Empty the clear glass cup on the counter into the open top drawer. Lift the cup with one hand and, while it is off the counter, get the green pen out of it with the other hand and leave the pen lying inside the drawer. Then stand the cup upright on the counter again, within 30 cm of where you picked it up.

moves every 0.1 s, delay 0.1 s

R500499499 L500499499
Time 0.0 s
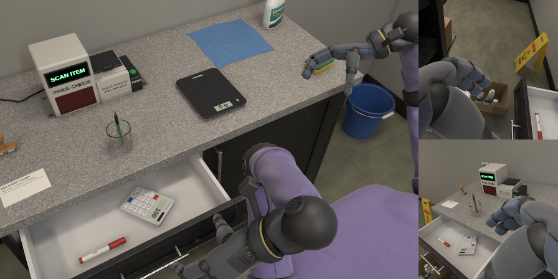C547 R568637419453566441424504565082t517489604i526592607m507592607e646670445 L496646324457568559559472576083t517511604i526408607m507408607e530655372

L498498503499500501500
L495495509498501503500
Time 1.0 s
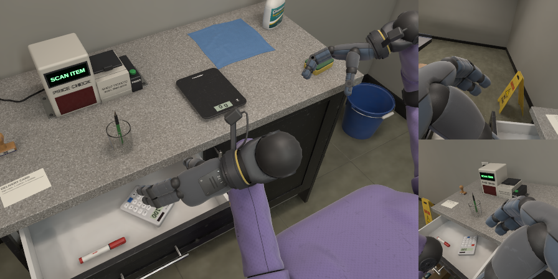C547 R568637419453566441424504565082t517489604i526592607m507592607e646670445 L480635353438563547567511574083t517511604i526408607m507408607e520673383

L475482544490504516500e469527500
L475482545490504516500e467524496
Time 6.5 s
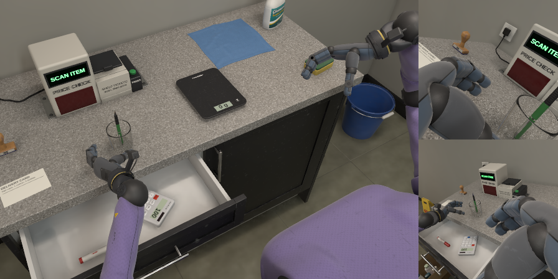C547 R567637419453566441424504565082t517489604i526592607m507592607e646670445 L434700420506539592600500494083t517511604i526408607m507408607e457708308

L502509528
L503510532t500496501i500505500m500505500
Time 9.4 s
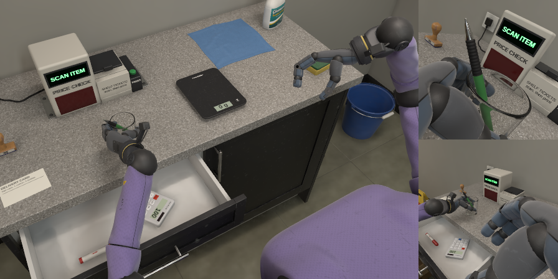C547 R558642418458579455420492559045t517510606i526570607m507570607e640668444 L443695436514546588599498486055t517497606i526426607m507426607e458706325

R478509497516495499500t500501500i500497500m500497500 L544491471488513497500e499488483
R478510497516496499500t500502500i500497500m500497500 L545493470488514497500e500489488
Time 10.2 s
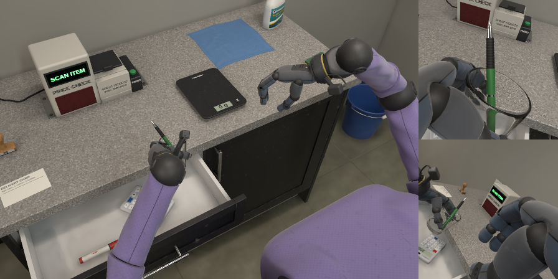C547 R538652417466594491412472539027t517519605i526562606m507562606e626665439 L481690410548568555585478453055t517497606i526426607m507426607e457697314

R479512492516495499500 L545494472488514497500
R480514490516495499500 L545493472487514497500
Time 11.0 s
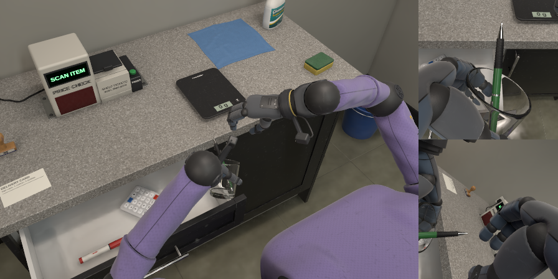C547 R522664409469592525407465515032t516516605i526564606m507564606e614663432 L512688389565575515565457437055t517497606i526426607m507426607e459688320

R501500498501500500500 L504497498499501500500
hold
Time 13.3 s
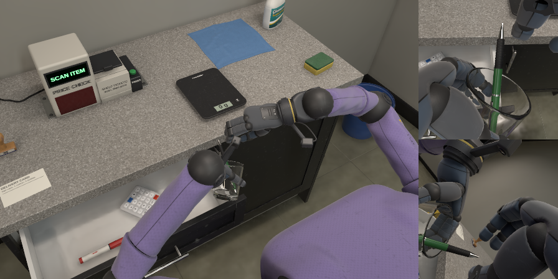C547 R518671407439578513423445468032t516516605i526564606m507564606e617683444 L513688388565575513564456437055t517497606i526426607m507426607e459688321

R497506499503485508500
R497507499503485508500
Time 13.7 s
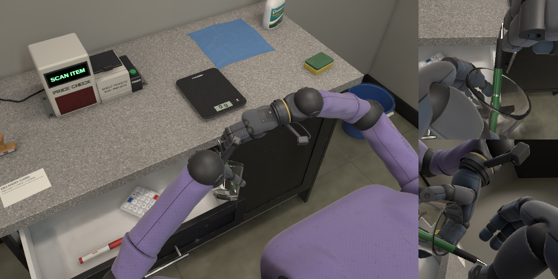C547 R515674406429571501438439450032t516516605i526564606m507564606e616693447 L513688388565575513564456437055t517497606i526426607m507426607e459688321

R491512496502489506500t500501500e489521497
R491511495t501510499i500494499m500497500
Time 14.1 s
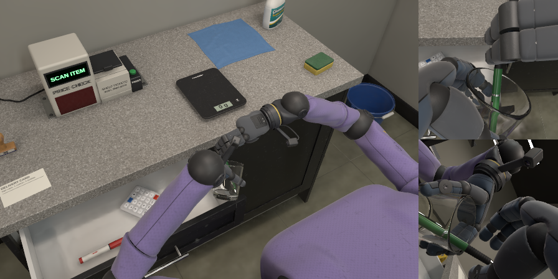C547 R511679405424565491452436440030t517518605i526563606m507563606e613701446 L513688388565575513564456437055t517497606i526426607m507426607e459688321

R500501499t500499500i500499500m500500501
Rt501509499i500493499m500497500
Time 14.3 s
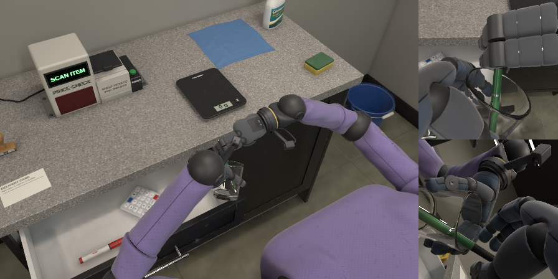C547 R510680404424565491452436439021t517524604i526560606m507560606e612702445 L513688388565575513564456437055t517497606i526426607m507426607e459688321

Rt500495501i500501501m500501501
R502498499
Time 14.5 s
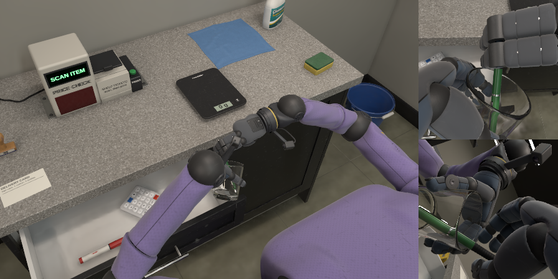C547 R510680404424565491452436439017t517526604i526559606m507559606e612702445 L513688388565575513564456437055t517497606i526426607m507426607e459688321

R502497499
Rt499503500i500496500m500496500
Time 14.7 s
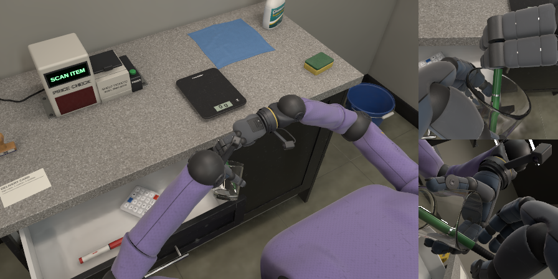C547 R510680404425565491452436439022t517522605i526560606m507560606e612702445 L513688388565575513564456437055t517497606i526426607m507426607e459688321

R501497499t500504500 Lt501475499
Ri500495500m500495500
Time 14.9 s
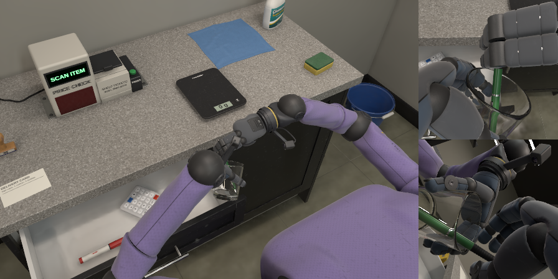C547 R510680404425565491452436439018t517524605i526557606m507557606e612702445 L513688388565575513564456437055t517497606i526426607m507426607e459688321

Rt500503500i500496500m500496500
R502499499i500496500m500496500
Rt500502500i500496500m500496500
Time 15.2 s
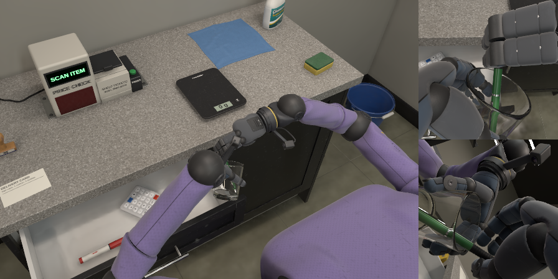C547 R510680404425565491452436439013t517526605i526554606m507554606e611702445 L513688388565575513564456437055t517497606i526426607m507426607e459688321

Rt500503500i500496500m500496500
Ri500496500m500496500
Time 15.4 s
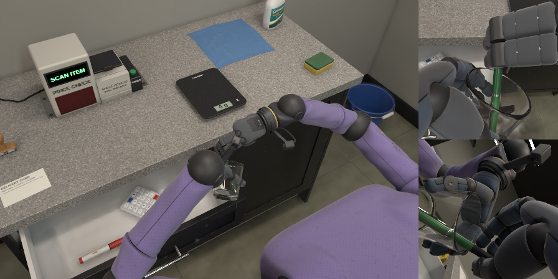C547 R510680404425565491452436439010t517526605i526552606m507552606e612702445 L513688388565575513564456437055t517497606i526426607m507426607e459688321

Rt500503500i500496500m500496500
Rt500498500i500501500m500495500
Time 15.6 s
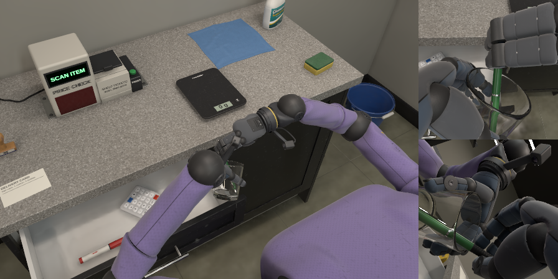C547 R510680404425565491452436439007t517527605i526550606m507550606e612702445 L513688388565575513564456437055t517497606i526426607m507426607e459688321

Rt499500500i500499500m500499500
Rt500504499i500498499m500499499
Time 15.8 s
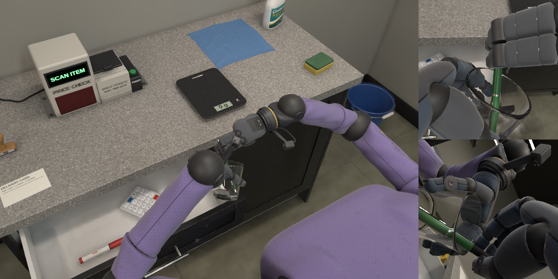C547 R510680404425565491452436439007t517527606i526549607m507549607e612702445 L513688388565575513564456437055t517497606i526426607m507426607e459688321

Rt501509498i500495498m500497499
hold
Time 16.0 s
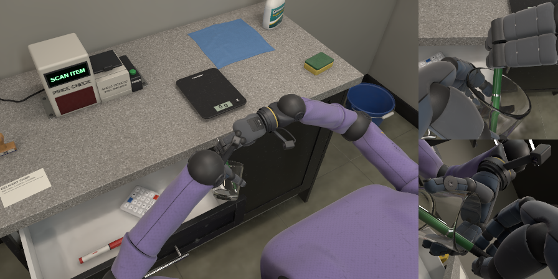C547 R510680404425565491452436439007t517526605i526549607m507549607e612702445 L513688388565575513564456437055t517497606i526426607m507426607e459688321

hold
Rm500497499
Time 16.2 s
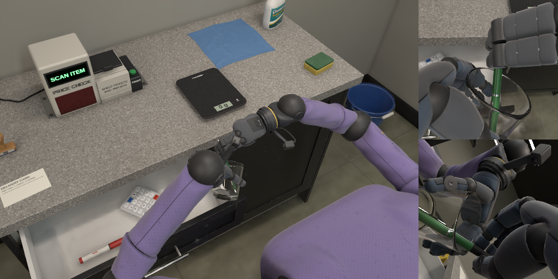C547 R510680404425565491452436439005t517528605i526549607m507549607e612702445 L513688388565575513563456437055t517497606i526426607m507426607e459688321

hold
hold
R500494505
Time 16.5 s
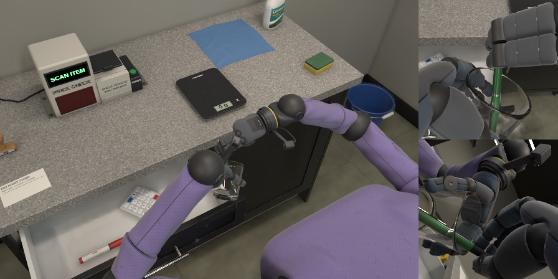C547 R510680404425565491452436440005t517528605i526549607m507549607e612702445 L513688388565575513563456437055t517497606i526426607m507426607e459688321

R498488513
R496481522
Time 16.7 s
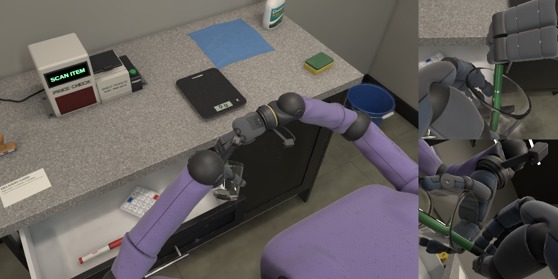C547 R509678407425565491452436440005t517528605i526549607m507549607e611701445 L513688388565575513563456437055t517497606i526426607m507426607e459688321

R494475529
R492472534
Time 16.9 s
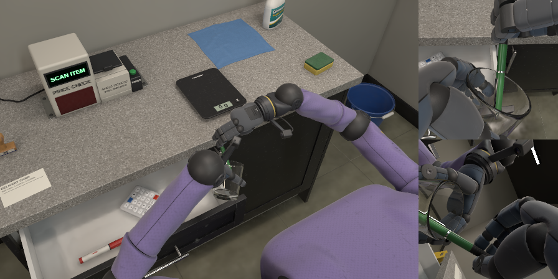C547 R508674411425565491452436439005t517528605i526549607m507549607e610701445 L513688388565575513564456437055t517497606i526426607m507426607e459688321

R491470535 L500498499
R492470536 L495498497501498501500
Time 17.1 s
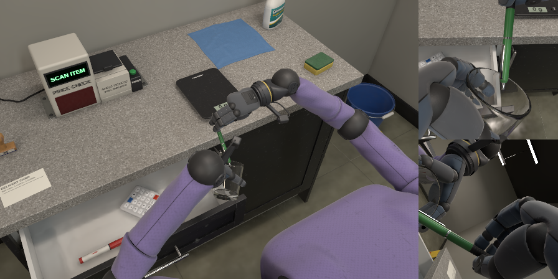C547 R505667421425565491452436440005t517528605i526549607m507549607e606696442 L513688388565575513564456437055t517497606i526426607m507426607e459688321

R492473533500500500500e486473485 L487498494503496501500
R492483526499502498500e492472487 L477498492506493501500
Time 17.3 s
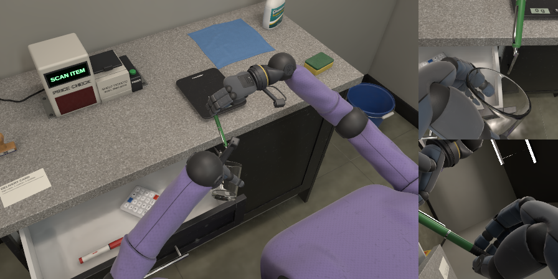C547 R504662427425565491452436440005t517528605i526549607m507549607e604693440 L511688388564575515565457437055t517497606i526426607m507426607e459688320

R491494517498505495500e495476489 L467498491509491502500
R491509505496508491500e499489494 L460498493511489503500
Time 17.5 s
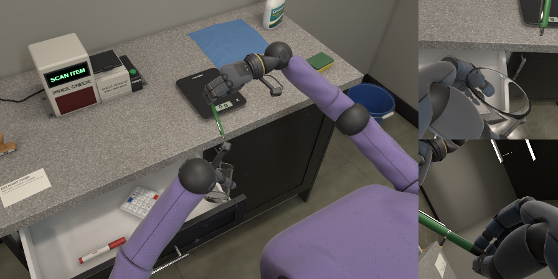C547 R502660432426567492450437441005t517528605i526549607m507549607e602687437 L505688386563574523569460439055t517497606i526426607m507426607e458690315

R491522496495510488500e501497499 L455499496511487503500
R491530492495512487500 L455500503512486504500
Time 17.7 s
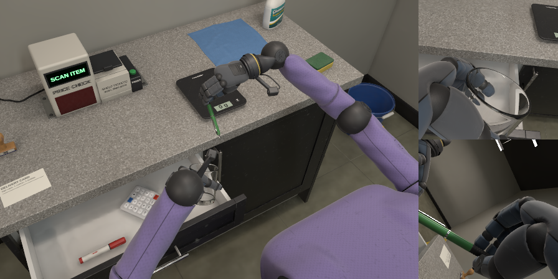C547 R499665432432573494439440448005t517528605i526549607m507549607e602683436 L493688386558573537576468444055t517497606i526426607m507426607e458695302

R491531491495512486500 L455500511512486504500
R491531490495512486500 L457501519512486503500
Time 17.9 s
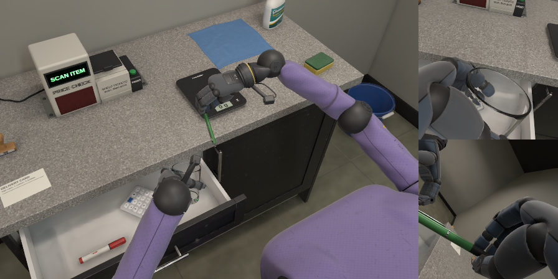C547 R497672431440580497429445457005t517528605i526549607m507549607e603683436 L483688388551570549583475449055t517497606i526426607m507426607e459697297

R491531489495512486500e498491494 L459502526512487503500
R491531489494512486500e495483490 L463502533511488503500
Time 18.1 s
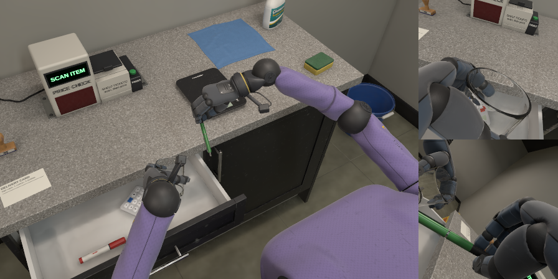C547 R495679429448586498420451465005t517528605i526549607m507549607e602682435 L473689394545566560588481456055t517497606i526426607m507426607e459699297

R491530490494512486500e492487487 L466502537511488503500
R491531490495512486500e486493485 L469502540510488503500
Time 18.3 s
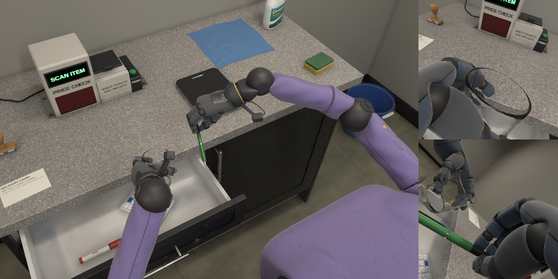C547 R493684427455589498414456473005t517528605i526549607m507549607e602679434 L467690400540563567591485461055t517497606i526426607m507426607e459699298

R490533491495512486500 L469503541510489503500
R490532491495512486500 L470502542510489503500
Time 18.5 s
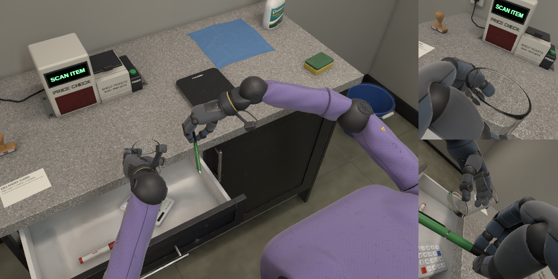C547 R491692425465594498408465482005t517528605i526549607m507549607e600677431 L460691409532559574594489468055t517497606i526426607m507426607e458700303

R491534489495511486500 L470503542510489503500
R491541489495511487500 L471502543510489502500e499505535
